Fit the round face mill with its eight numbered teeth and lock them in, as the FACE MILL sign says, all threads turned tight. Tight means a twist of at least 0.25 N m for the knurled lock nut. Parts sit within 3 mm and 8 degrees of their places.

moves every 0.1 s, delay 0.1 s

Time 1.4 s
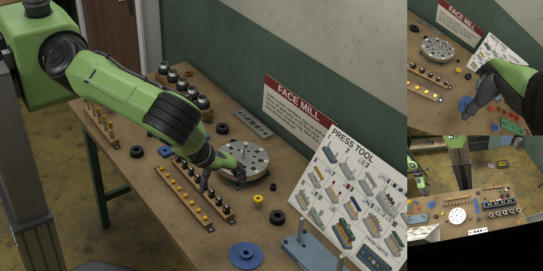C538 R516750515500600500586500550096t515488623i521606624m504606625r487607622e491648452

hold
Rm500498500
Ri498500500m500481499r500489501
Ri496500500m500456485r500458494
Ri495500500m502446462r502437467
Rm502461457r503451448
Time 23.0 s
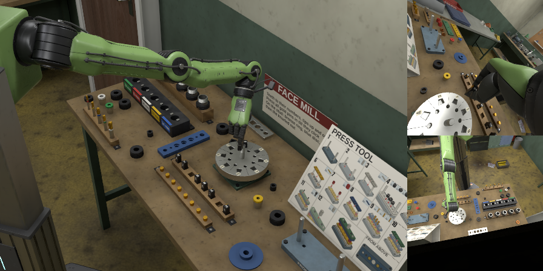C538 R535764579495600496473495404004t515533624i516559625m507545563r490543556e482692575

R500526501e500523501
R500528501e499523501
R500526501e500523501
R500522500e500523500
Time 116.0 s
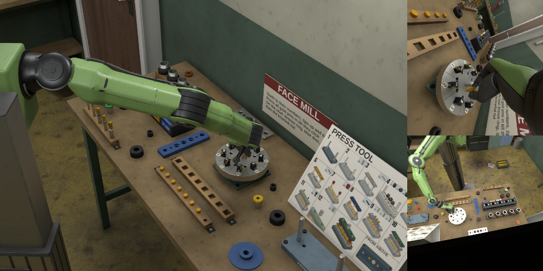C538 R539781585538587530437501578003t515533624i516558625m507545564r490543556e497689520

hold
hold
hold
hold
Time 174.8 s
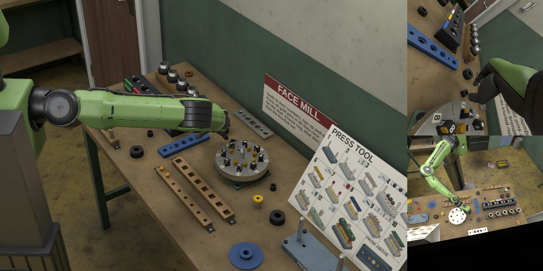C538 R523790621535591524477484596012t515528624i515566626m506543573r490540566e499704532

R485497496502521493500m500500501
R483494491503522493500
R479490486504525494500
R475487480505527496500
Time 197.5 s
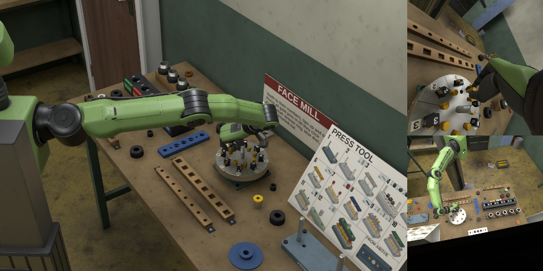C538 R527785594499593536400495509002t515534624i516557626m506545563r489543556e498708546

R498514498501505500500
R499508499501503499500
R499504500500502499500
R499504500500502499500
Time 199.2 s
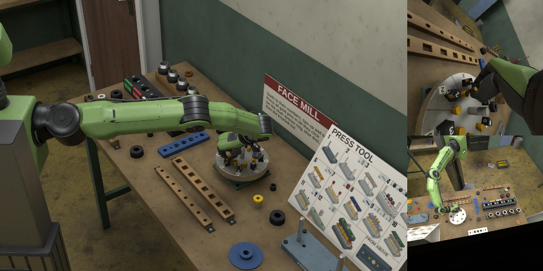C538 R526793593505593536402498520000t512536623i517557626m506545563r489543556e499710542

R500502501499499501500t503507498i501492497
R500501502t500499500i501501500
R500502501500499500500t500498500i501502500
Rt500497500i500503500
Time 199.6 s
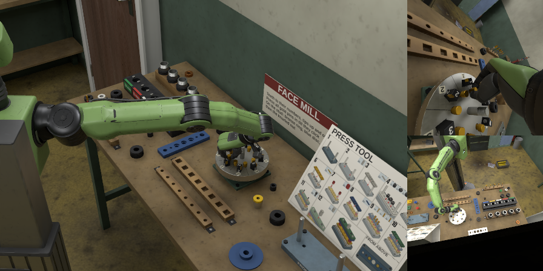C538 R526793593504593536402497519002t512534624i516558626m506545563r489543556e499710542

R500499500t500497500i499504500
R500491500500498502500t501496500i498505500m500500502r500498504
R501483501499498503500t502498501i499503500m500499507r501497506
R504478502495503504500m500499505r501498507
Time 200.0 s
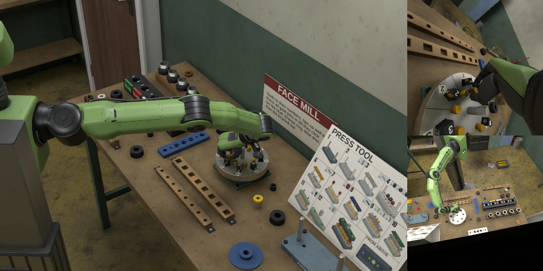C538 R526792593503593536402497517009t513530624i516563626m506545564r489543557e499710542

R507477501490509505500t502504501i501494500m500499508r500499506
R509483496485516506500t501506500m500500506
R509491492481521506500t501506500i501493500r500500502
R508500489481522505500t500505500i500494500
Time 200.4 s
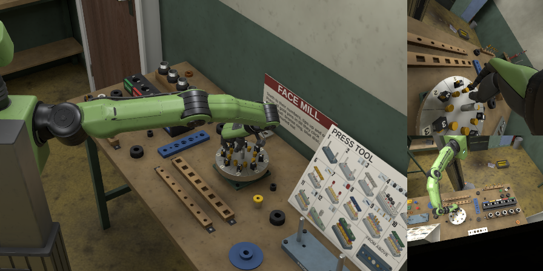C538 R529783592500597524405493530004t515532625i516560626m506543573r490540565e498708546

R506505489484519504500t500505500i500494500
R503511492489513502500t500505500i501494499
R501514495494507499500t500505500i501496499
R500510498498503499500t500502499i500497499
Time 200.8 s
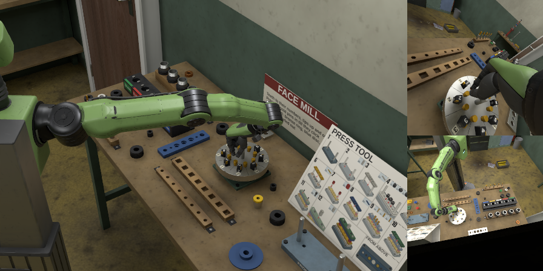C538 R532785587497600501417497555000t515539625i516553626m506544574r490540566e498709547

Rt501506498i501492498m500500499r500500499
R499500500t500505498i501493498m500500497r500500497
Rt500504499i501495499
Rm500500497r500500497
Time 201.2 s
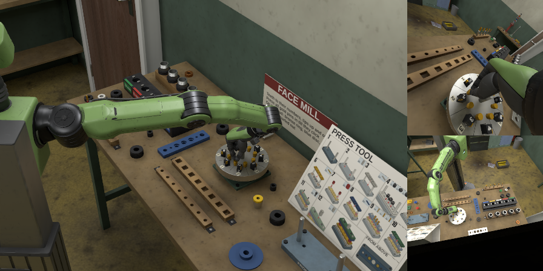C538 R532788586498600499418499558000t515540624i517551625m506544573r490540565e498710546

Rt501505499m500500497r500501497
Rt500504499i500499500m500500498r500501499
Rm500500501r500500501
Rt500505498i500498499r500499502
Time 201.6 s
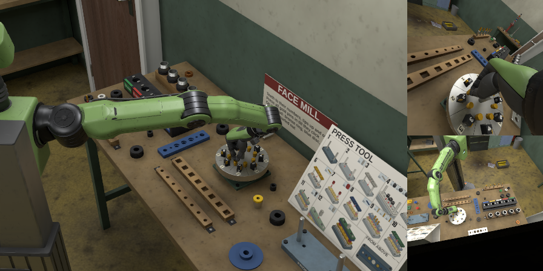C538 R532788587498600499418499557000t515539625i517550625m506544569r490541561e498710546

Rt501506498i501495498m500500501r500500501
R499502500500501499500m500500499r500500499
R499505501m500500498
R499508500500501498500i501496499m500500498r500500498
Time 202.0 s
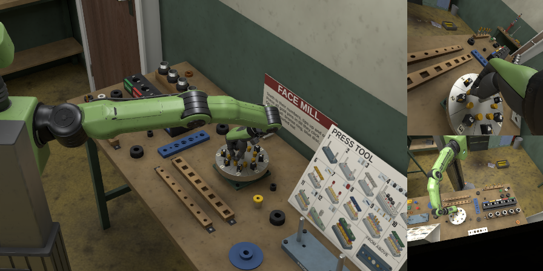C538 R532788587499600499418499558000t515540624i517551625m506544570r490541562e498709546

R500509500500502498500
R501509499500503498500
R502511498
R502512497500501499500i500495498
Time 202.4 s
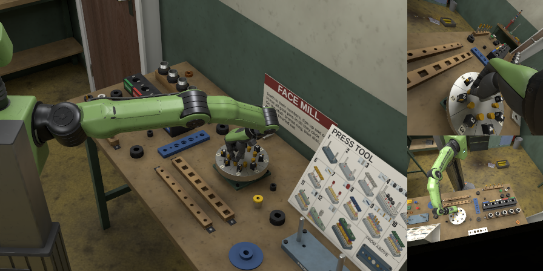C538 R531790587501600500420501560000t515541624i518551626m506544569r490541561e498709546

Rt500505499
R500508497500500500500
R500507496500500501500
hold
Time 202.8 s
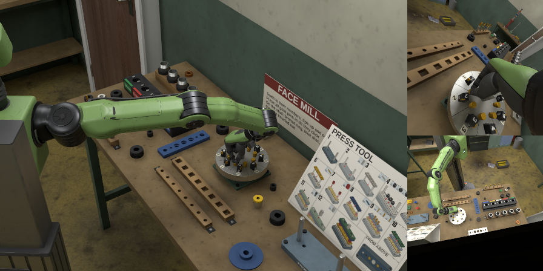C538 R531791587502600500420502560000t515541624i517551625m506544569r490541561e498709545

hold
R500502499500499501500
R500497501500498501500
R500493502500496501500
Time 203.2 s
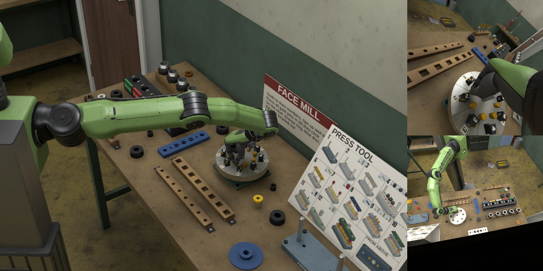C538 R531791586500600500419500559000t514541624i517552626m506544569r490541561e498710545

R498490503502494501500
R496491504506489499500
R495494506509484497500
R494496508512479496500
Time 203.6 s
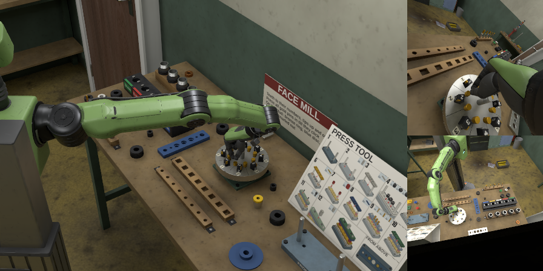C538 R531788588500600504414498552000t514541624i517552626m506544569r490541561e498709546

R492497508514476496500
R491498507513478496500
R492499506512481497500
R494501504509486497500
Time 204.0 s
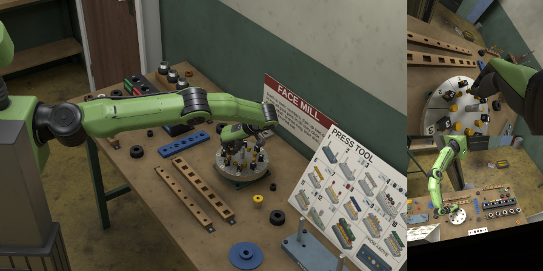C538 R528787592501597524402497518000t514541624i517552626m506544569r490541561e498708548

R496504502506491498500
R498507500503496498500
R499509499501500498500t501504498
R500509498500502499500
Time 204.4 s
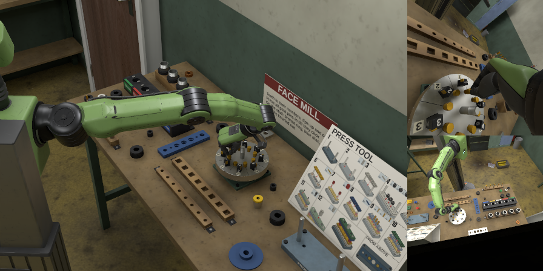C538 R526789593501595532400499507000t514541624i517552626m506544569r490541561e498708548

R501509498500502499500i501495499
R501510498500502499500
R502512498500503498500
R502511500
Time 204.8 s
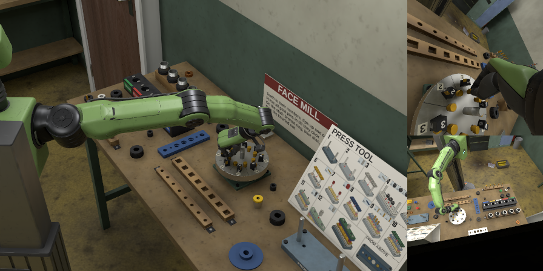C538 R526790592504594533400501509000t514541623i517552626m506544569r490541561e498709547

R501510501t502505499i501494498
R502510502500501500500
R502510503
hold
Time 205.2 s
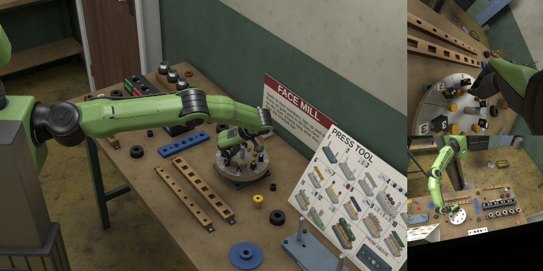C538 R526791592506594533401502511000t514541624i517551625m506544569r490541561e498708546

hold
Ri501493498
Ri500495499
R501506501
R501502501499499501500
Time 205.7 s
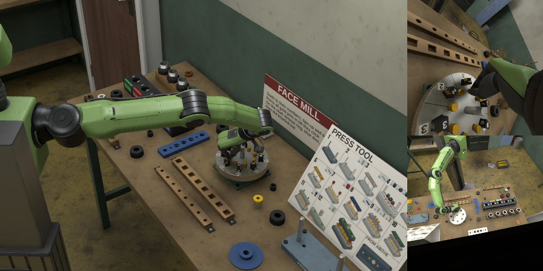C538 R526791593505594533401501511000t514540624i517550625m506544569r490541561e498709546

R500496501499498502500i501493498
R500490502499498503500i501495499
R500485503498501503500
R501486508496509502500
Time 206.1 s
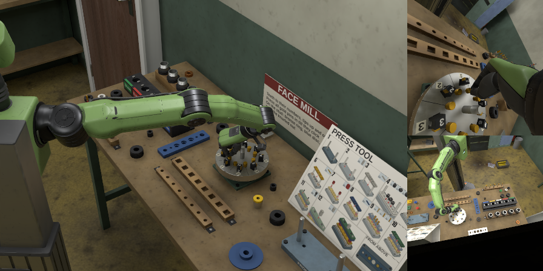C538 R527790593502595532400499509000t514540624i517551626m506544569r490541561e498709547

R502490514493517502500t501506499
R502495517491523503500t501505499i500497499m500500501r500500501
R502497517490525503500t501504499i500498499r500500502
R501499515491524503500i500499500m500500503r500500503
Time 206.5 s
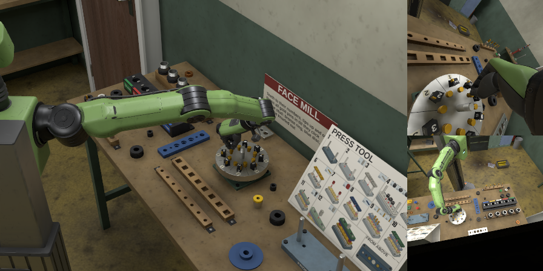C538 R528786599504598520406497534000t514540625i517550625m506544569r490541561e497706548

R501501512493522503500t501503499m500500503
R501505507495517502500t501504499m500500503r500500502
R500508504497511500500t501507499i500496499m500500501
R499510502498506499500t501507498m500500499r500500499
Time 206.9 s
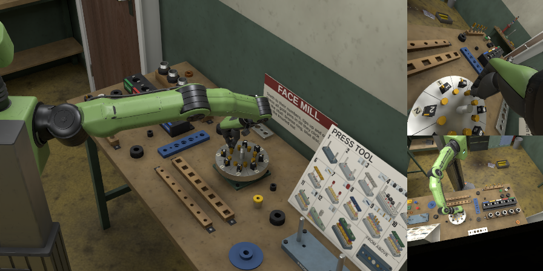C538 R528787602505599509420499559000t514540625i517551625m506544573r490541564e497705549

R499509500500504499500t501506498i501496498m500500497r500500498
R500509498501503498500t501504498i501496498
R501509498501502498500t501505498i501493497r500500498
R501511497500502499500i501492498m500500499
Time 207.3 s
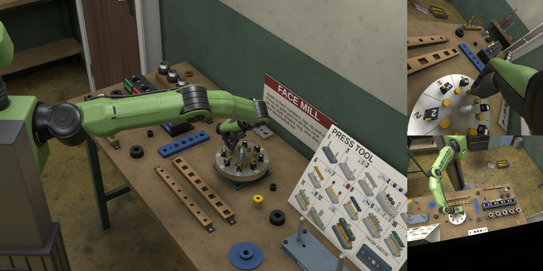C538 R528790602508599509423500564000t514541624i517552625m506544570r490541562e497706548

R502513496500502499500m500500499
R501512496t502505499i501492497
R501511496499500500500i501495498m500500499
R500510496499499501500t502504500i500498500
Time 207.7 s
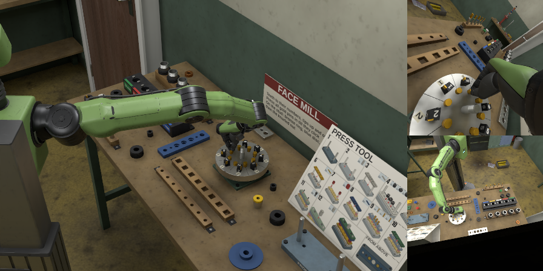C538 R528791602509599509424501565000t513540624i517549625m506544569r490541561e498706547

R500509496t502503500i500501501m500500502r500500502
R500507496500499501500t502504500i500499500m500500504r500500503
Rt503505498i501495498m500500502r500500501
Rt503504499
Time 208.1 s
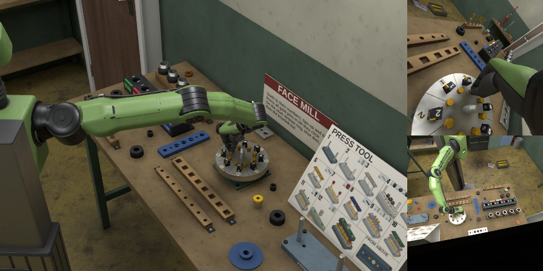C538 R528791602509599509424501565000t513542625i517552626m506543571r490541563e498706547

Rt503505498m500500499
R500506498m500500498r500500499
R501502499499499501500r500500498
R501497501499498502500i502492498m500500498
R501490502499498503500
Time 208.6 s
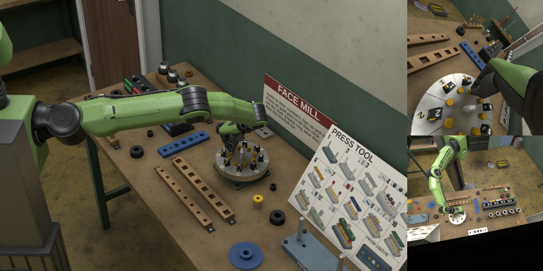C538 R528791602508599509423501564000t513542624i517552626m506544570r490541562e498706547

R502484503499500503500i501494498
R505483506498509503500
R509487509497518503500i500495498
R512492511496525504500
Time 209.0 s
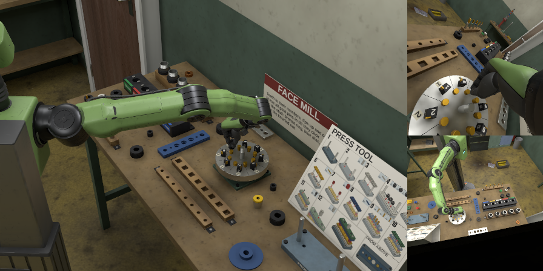C538 R529786603504600507426499567000t514541624i518551626m506544568r490541561e497705548

R513497510496528505500
R511501507496527506500
R509503504497524505500
R506507502498518503500
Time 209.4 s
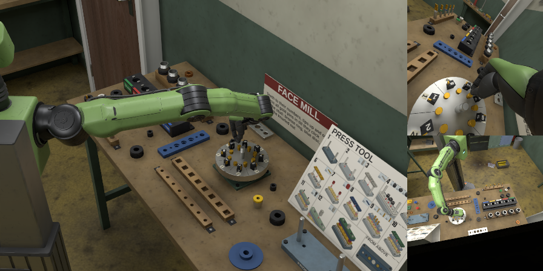C538 R534784607498600500456499590000t514541624i517552626m506544568r490541561e497705548

R504511501499512501500t501505499
R501513500500507499500
R500511499500504498500i501495498
R500509499500503498500t502505498
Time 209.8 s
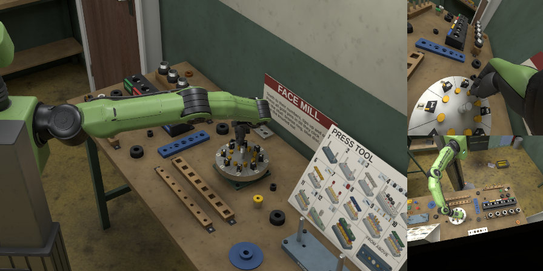C538 R536788607495600499475500597000t514541625i517552626m506544568r490541561e498706546

R500508498500503498500t502504498i501496499
R500511497i501493498
R500513497500502499500t501504499
R501512497500501500500i500493497
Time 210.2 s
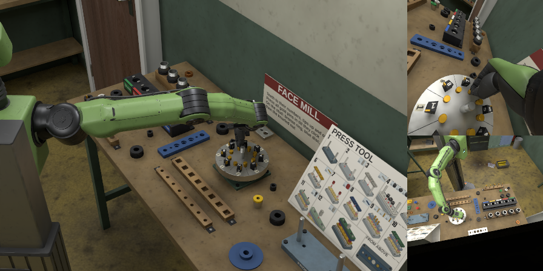C538 R536790607498600499478500598000t514541624i518551626m506544568r490541561e498706545

R499511496
R499508497500499501500t502506499i501493498
R498508496i501492498
R498508497499499501500
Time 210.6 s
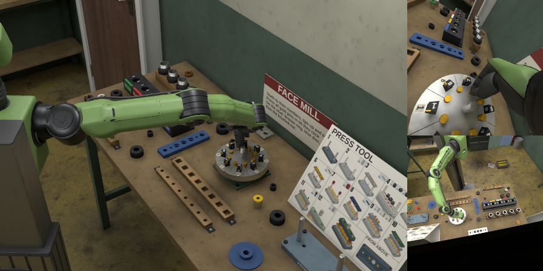C538 R536791607498600500479500598000t513541624i517551625m506544568r490541561e498707545

hold
hold
R499508497
R499507497
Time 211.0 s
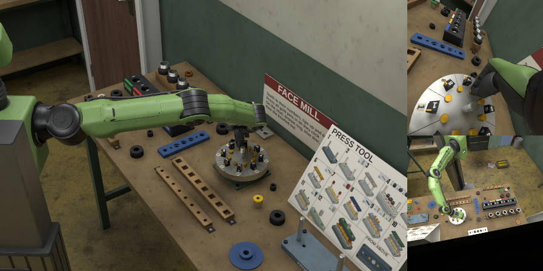C538 R536791607498600499479500598000t513542624i517551625m506544568r490541561e498707545

R500503499500498501500
R501497500500498502500
R503491501500499503500
R504485501500502504500t502502499i500501500m500500502r500500502
R507486501500511507500t502503499m500500504r500500503
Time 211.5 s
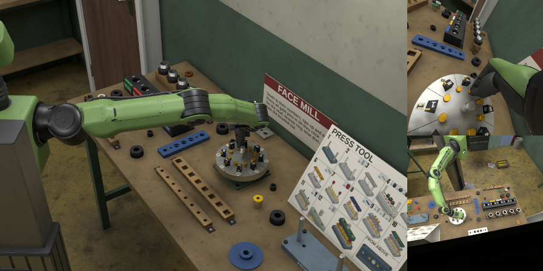C538 R536790607496600499477500597000t513540625i517549625m506544568r490541561e498706545

R511491500501520509500m500500504r500500504
R515496498501526511500m500500503
R516498496501529513500
R514500495501528513500m500500501
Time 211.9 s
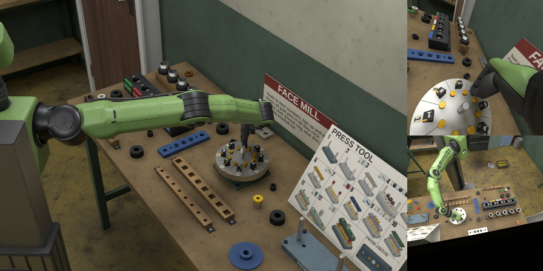C538 R540786607483599503502498600000t513539625i517550625m506543573r490541565e498708544

R512502495501524511500r500499501
R508505496501519508500m500500501
R505509496501513505500
R502510497500508502500
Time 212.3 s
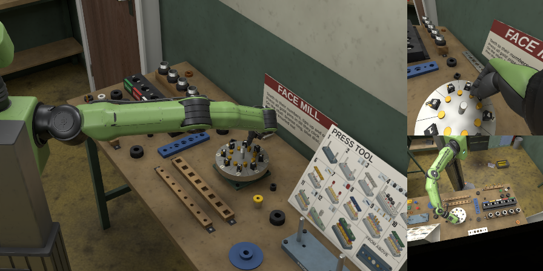C538 R545786605470595512537500593000t513539625i517550625m506543574r490540566e499710540

R500510499500504500500
R500509499500503499500t502503499
R500509498500502499500
R500512497500502499500m500500499r500500499
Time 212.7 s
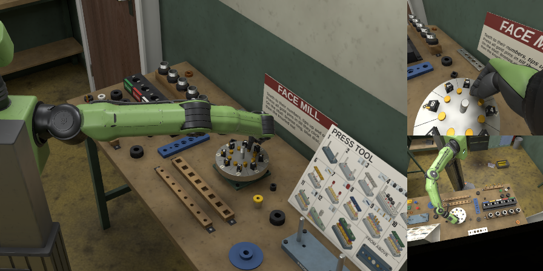C538 R545790605470594516545500589000t514539625i517550625m506543574r490540566e499711538

R499513498500502499500t501508498i501493498m500500498
R499513499m500500497r500500497
R498513499499500501500m500500497
R497514500499499501500m500500497r500500497
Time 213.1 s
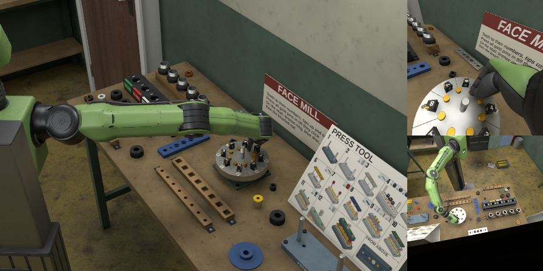C538 R546790604472595517548498588000t515539625i517550625m506543572r490540565e499712538

R496513500r500501498
hold
hold
hold
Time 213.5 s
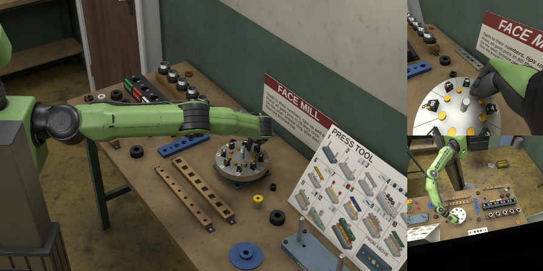C538 R545791604472594517547499588000t515539625i517550625m506543569r490541562e499712538

R497512500
R497513501
R497513501
R496510501
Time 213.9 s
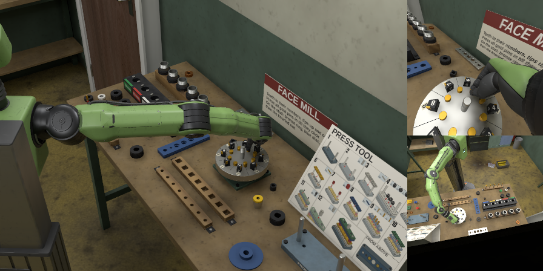C538 R545791605472594516548499588000t515540625i517551625m506543569r490541561e499712538

hold
hold
R499504501500498501500
R501498500500496502500
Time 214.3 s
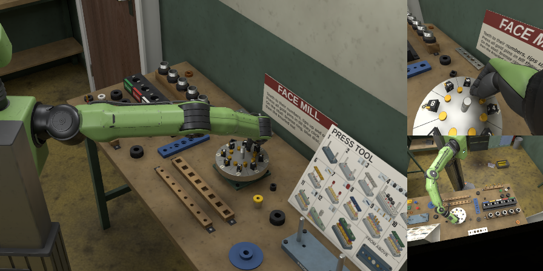C538 R545791605472595516548499588000t515540625i517551626m506543569r490541561e499712538

R502492501500494500500
R502487500500491497500m500500499r500500499
R501487497499485491500i500496499
R501492494498478486500
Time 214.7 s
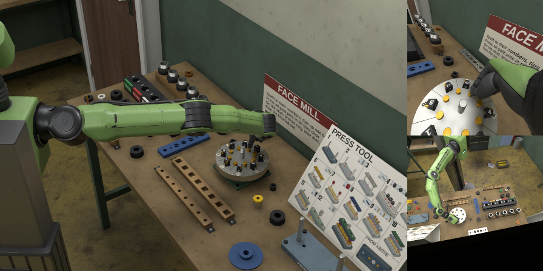C538 R546788605472595513538499593000t514540625i517550625m506544569r490541561e499711539

R502496493498473482500m500500501r500500501
R503498492498471482500t502505499i501497499
R503498491498472483500m500500502r500500502
R502500491499475485500t502504499i500499499
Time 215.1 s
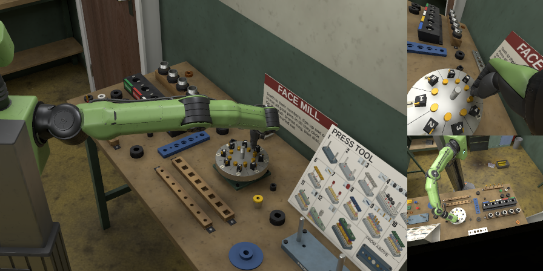C538 R548787602491599504504496600000t514540625i517550625m506543569r490541561e499709541

R501502493499481489500t501503499i499500500m500500502r500500502
R500505494499487492500m500500503r500500502
R500508497t501504499r500500502
R499510499500500498500t502507498i501495498m499500500r500500501
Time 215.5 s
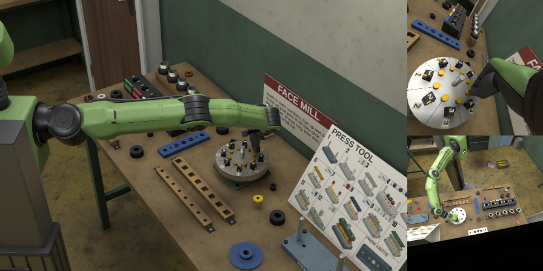C538 R549788598508600502474500597000t514540625i517552626m506543573r490541564e499709542

R499509499500502498500m500500498r500500498
R500508498500503498500m500500497r500500497
R499511497m500500497
R500513496500502500500r500500498
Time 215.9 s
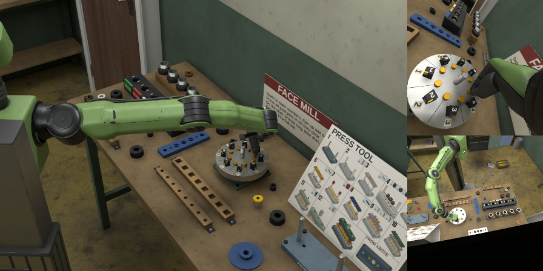C538 R549790598511599502477501597000t514541624i517551625m506543570r490541562e499709541

R500512496
R500509497500500501500m500500499
R498509497
R498509497499499502500
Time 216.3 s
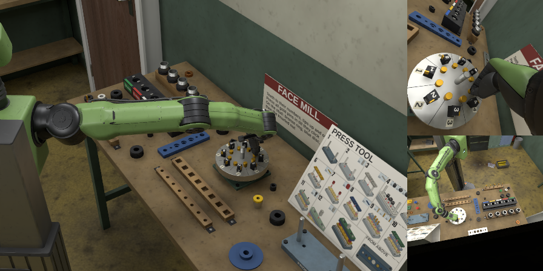C538 R549791598512599503477500597000t513541624i517552625m506543569r490541561e499710540

hold
hold
hold
R499503498
R500497499499499502500
